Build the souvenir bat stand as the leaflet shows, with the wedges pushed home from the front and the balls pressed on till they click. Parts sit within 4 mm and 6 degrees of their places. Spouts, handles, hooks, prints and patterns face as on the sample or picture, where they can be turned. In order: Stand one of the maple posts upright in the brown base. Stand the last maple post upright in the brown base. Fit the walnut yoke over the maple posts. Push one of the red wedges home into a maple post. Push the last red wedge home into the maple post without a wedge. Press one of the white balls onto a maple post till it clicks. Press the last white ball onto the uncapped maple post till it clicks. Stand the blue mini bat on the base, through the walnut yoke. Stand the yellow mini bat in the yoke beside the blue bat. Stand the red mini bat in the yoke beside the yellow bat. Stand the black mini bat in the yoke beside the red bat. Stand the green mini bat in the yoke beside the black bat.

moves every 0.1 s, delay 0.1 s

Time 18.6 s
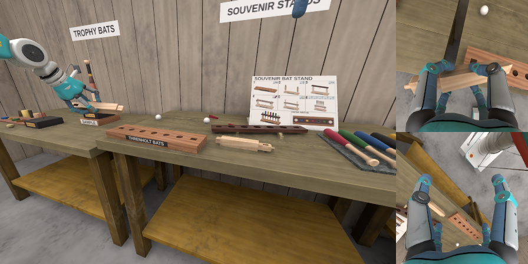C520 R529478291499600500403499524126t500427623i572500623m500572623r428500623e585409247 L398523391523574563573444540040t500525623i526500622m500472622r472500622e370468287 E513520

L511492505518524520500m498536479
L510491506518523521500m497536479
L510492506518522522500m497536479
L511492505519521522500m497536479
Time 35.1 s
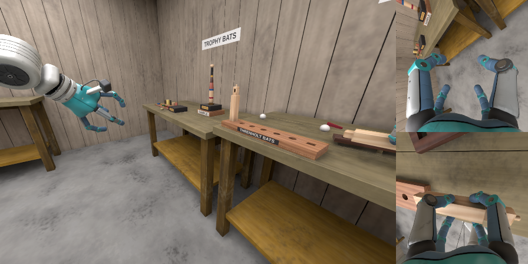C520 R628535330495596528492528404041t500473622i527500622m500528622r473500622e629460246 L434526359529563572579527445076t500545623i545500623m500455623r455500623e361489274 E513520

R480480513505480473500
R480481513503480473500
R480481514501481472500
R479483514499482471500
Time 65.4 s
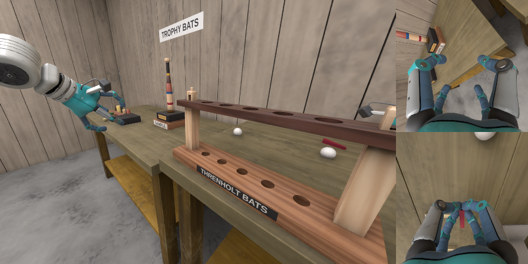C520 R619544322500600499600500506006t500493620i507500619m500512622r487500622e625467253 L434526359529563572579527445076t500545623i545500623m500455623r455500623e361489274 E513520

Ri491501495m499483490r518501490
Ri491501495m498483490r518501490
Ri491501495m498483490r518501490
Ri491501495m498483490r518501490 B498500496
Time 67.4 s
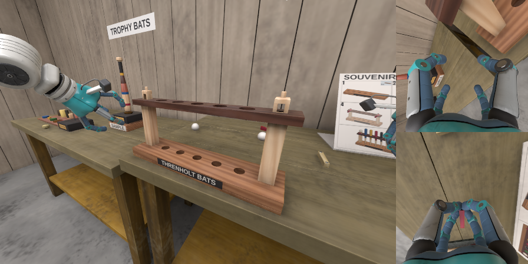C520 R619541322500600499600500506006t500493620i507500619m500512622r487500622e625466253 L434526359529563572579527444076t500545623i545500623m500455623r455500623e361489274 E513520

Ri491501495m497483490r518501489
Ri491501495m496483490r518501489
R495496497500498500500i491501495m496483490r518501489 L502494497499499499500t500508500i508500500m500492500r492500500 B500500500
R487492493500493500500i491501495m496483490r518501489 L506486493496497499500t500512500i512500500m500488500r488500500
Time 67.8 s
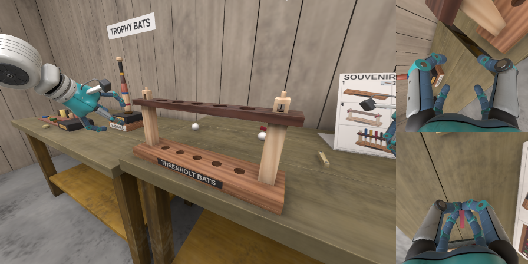C520 R619541322500600499600500506006t500493620i507500619m500512622r487500622e625466253 L434526359529563572579527445076t500545623i545500623m500455623r455500623e361489274 E513520

R476487488501487500500i491501495m496483490r518501489 L513475489491495497500
R461480480501480499500i491501495m496483490r518501489 L520460482487492495500r494500500
R452475475501475499500i492501495m496483490r518501489 L526452477484489495500
R449475475500473499500i492501495m496483490r518501489 L529452477482487495500i501500500
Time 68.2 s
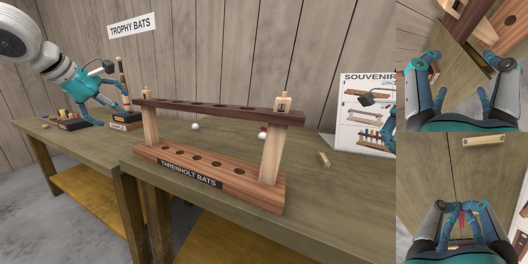C520 R608536317501600500597499524006t500493620i507500619m500512622r487500622e627461250 L439516354527570566584517448099t500556623i556500623m500444623r444500623e364485279 E513520

R449476475500473499500t500508495i490501493m496481488r520501487 L535457478481486496500
R449474474500473500500i489501493m496480487r521501487 L542463478480484496500
R449475474500473500500i489501493m496480487r521501486e492483504 L549473479480483497500e557485547
R448475475500473499500i489501494m496480487r521501487 L556484482480483498500e558472539
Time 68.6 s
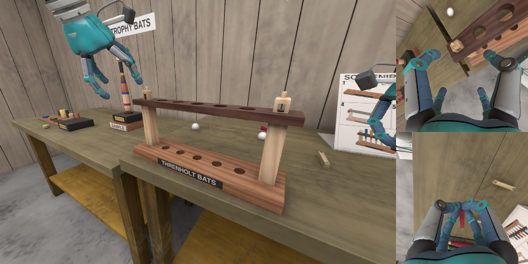C520 R583524305502600502576497565006t500493620i507500619m500512622r487500622e625452249 L457496342519587546595497468100t500557623i557500623m500443623r443500623e386478302 E513520

R448475475500473499500i489501494m495480487r521501487 L559494484482483499500e556465530
R448475476500473499500i489501494m495480487r521501487 L558501486483483500500
R448475476500473499500i489501494m495480487r521501487 L559506488484484500500
R447476478500473498500i489502494m495480487r521501487 L559510490485484501500
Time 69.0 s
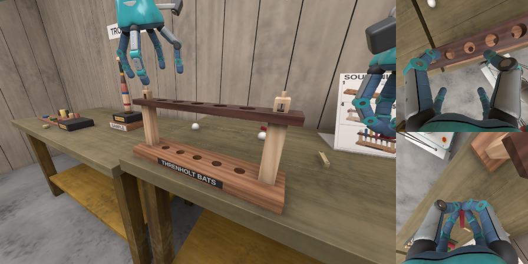C520 R563515296502600503547496588006t500493620i507500619m500512622r487500622e620447253 L479495335510596526599492491100t500557623i557500623m500443623r443500623e406469311 E513520

R446478480500472498500i489502493m495480487r521501487e466483522 L558512490486484502500e558474506
R445479482500472498500i489502493m495480487r521502486 L557512490487485503500e556475499
R444484490500473499500i489502493m495480487r521502486 L544512492490488502500
R445494504500473499500i490502494m495480487r521502487e453499528 L526516495494493501500
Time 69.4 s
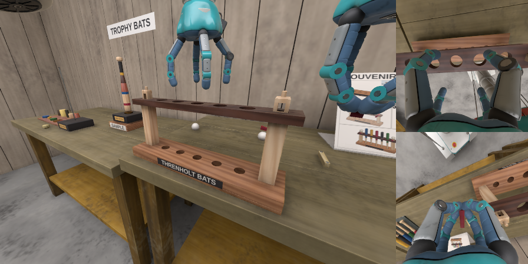C520 R539504288504600505506495600006t500493620i507500619m500512622r487500622e605439262 L505499330502600506599497517100t500557623i557500623m500443623r443500623e433461315 E513520

R459501514500479499500i490502494m495480487r521502487 L511511499498496500500
R484506517500490499500i490502494m495480487r521502487
R503507513500497500500i490502494m494480487r521502487 L501501498
Ri490502494m494480487r521502487
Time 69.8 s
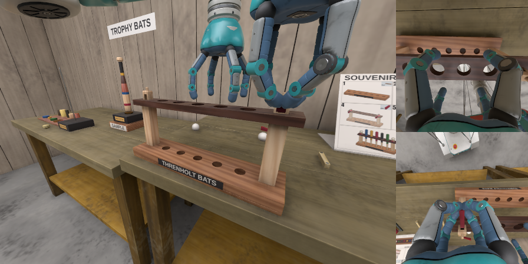C520 R523506293504600505476496597006t500493620i507500619m500512622r487500622e591442272 L512506329500600500597500524100t500557623i557500623m500443623r443500623e441464314 E513520

R501499501i490502494m494480487r521502487
Ri490502494m494480487r521502487
Ri490502494m494480487r521502487
Ri490502494m494480487r521502486
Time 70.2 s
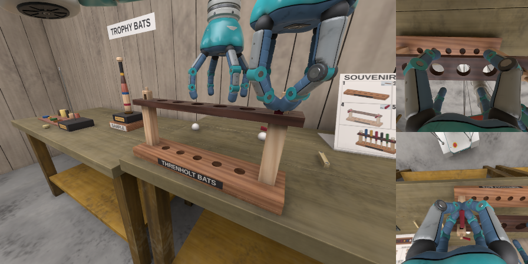C520 R524506294504600506476495597006t500493620i507500619m500512622r487500622e591443272 L512506329500600500597500524100t500557623i557500623m500443623r443500623e441464314 E513520

Ri490502494m494480487r521502486
Ri490502494m494480487r521502486 L500502497500501500500
R500499499i490502494m494480487r521502486 L501506496500502500500
Ri490502494m494480487r521502486 L501511496
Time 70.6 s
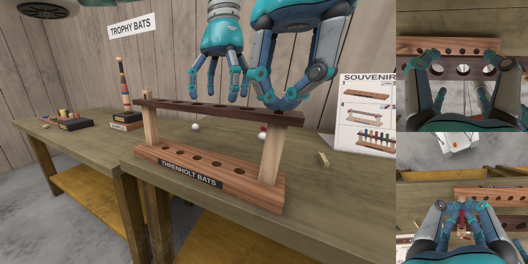C520 R524506294504600506476495597006t500493620i507500619m500512622r487500622e591443271 L512506329500600500597500524100t500557623i557500623m500443623r443500623e441465314 E513520

Ri490502494m493480487r521502486 L501514497500501500500
Ri490502494m493480487r521502486 L500512498
Ri490502494m493480487r521502486 L500507499
Ri490502494m493480487r521502486
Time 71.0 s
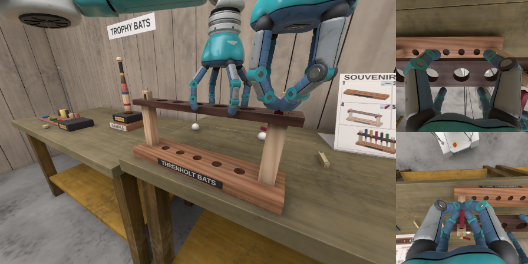C520 R524507294504600506476495597006t500493620i507500619m500512622r487500622e591443271 L512512328500600500598500522100t500557623i557500623m500443623r443500623e441468314 E513520

Ri490502494m493480487r521502486 L500500499
Ri491502494m493480486r521502486
Ri491502494m493480486r521502486
Ri491502494m493480487r521502486
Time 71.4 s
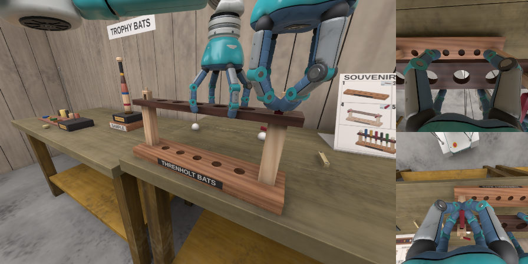C520 R524507294504600506476495597006t500493620i507500619m500512622r487500622e591443271 L512513328500600500598500522100t500557623i557500623m500443623r443500623e441468314 E513520

Ri491502495m493480487r521502486
Ri491502495m493480487r521502486
Ri491502495m493480487r521502486
Ri491502495m493480487r521502486
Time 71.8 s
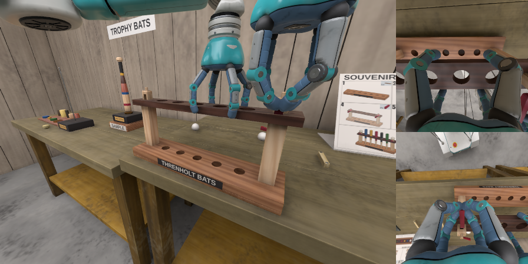C520 R524507294504600506476495597006t500493620i507500619m500512622r487500622e591443271 L512513328500600500598500522100t500557623i557500623m500443623r443500623e441468314 E513520

Ri491502495m493480487r521502486
Ri491502495m492480487r521502486
Ri491502495m492480487r521502486
Ri491502495m492480487r521502486 Lt500494500i494500500m500505500r505500500
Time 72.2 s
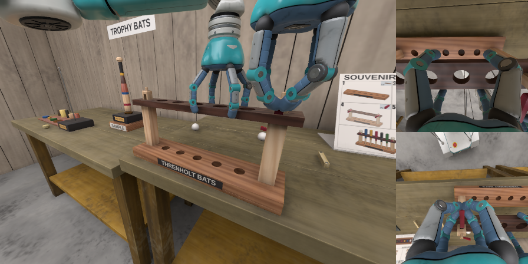C520 R524507294504600506476495597006t500493620i507500619m500512622r487500622e591443271 L512513328500600500598500522100t500557623i557500623m500443623r443500623e441468314 E513520

Ri491502495m492480487r521502486
Ri491502495m492480487r521502486 Lm500505500r505500500
Ri491502495m492480487r521502486 Li494500500m500505500r505500500
Ri491502495m492480487r521502486 Li494500500m500505500r505500500
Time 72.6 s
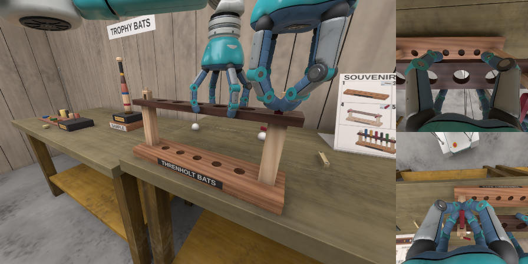C520 R524507294504600506476495597006t500493620i507500619m500512622r487500622e591443271 L512513328500600500598500522090t500551623i552500623m500448623r448500623e441468314 E513520

Ri491502495m492480487r521502486 Lt500499500m500505500r505500500
Ri491502495m492480487r521502486 Lt500497500i499500500m500501500r505500500
Ri491502495m492480487r521502486 Lt500496500r500500501
Ri491502495m492480487r521502486 Lt500500501r499500500
